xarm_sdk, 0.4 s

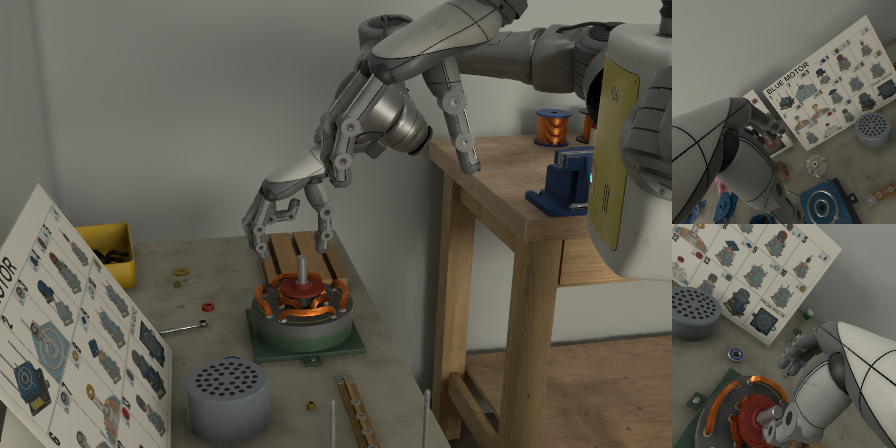R 544 14 145, 0 0 -100, 94 33 0, 67, tips 12 9 134, 26 91 135, 7 92 136, -10 44 71. L 367 350 375, 0 0 -100, -92 -39 0, 104, tips 9 10 133, 25 -112 135, 6 -113 135, -11 -113 131. Base. Camera 321 1020 566, 15 -92 -35, -99 -16 0
right.set_servo_cartesian([543.6, 13.7, 145.3, 179.8, -0.1, 109.6])
right.set_gripper_position(546)
right.move_thumb(11.7, 8.8, 134.0)
right.move_index(25.9, 91.2, 135.3)
right.move_middle(6.8, 92.0, 135.5)
right.move_ring(-10.4, 43.7, 71.0)
left.set_servo_cartesian([366.5, 350.0, 374.7, 179.9, 0.0, -67.1])
left.set_gripper_position(850)
left.move_thumb(8.8, 9.9, 133.1)
left.move_index(24.9, -112.5, 134.8)
left.move_middle(6.5, -112.6, 135.3)
left.move_ring(-11.4, -113.3, 131.3)
base.move(0.0, 0.0, 0.0)

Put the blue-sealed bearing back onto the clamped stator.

right.set_servo_cartesian([592.8, 88.3, 115.3, 179.9, -0.1, 110.1])
right.set_gripper_position(374)
right.move_thumb(13.7, 18.0, 134.0)
right.move_index(25.9, 79.7, 135.4)
right.move_middle(6.8, 80.8, 135.6)
right.move_ring(-10.3, 43.9, 71.5)
left.set_servo_cartesian([368.0, 351.1, 374.4, 179.9, 0.1, -67.1])
base.move(0.0, -0.1, 0.0)
